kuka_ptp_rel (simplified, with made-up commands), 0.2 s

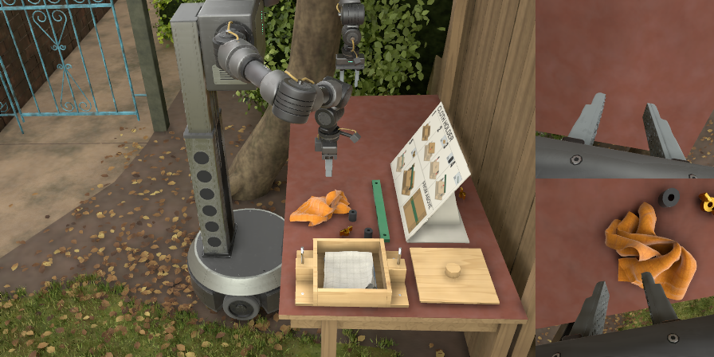R joints 91 60 -112 126 -72 -12 -27, 379 -374 942, 0 0 -100, 2 -100 0, 39. L joints 99 25 -116 113 -67 -1 88, 464 183 972, -1 0 -100, -100 -2 1, 45. Torso joints 824. Base. Camera 359 -1811 1968, -10 80 -59, 99 9 -5

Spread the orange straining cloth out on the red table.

R: PTP_REL {A1 0.01, A2 -0.16, A3 0.03, A4 0.02, A5 -0.08, A6 0.02, A7 0.20}
L: PTP_REL {A1 -0.03, A2 0.13, A3 -0.03, A4 -0.05, A5 0.06, A6 0.00, A7 -0.18}
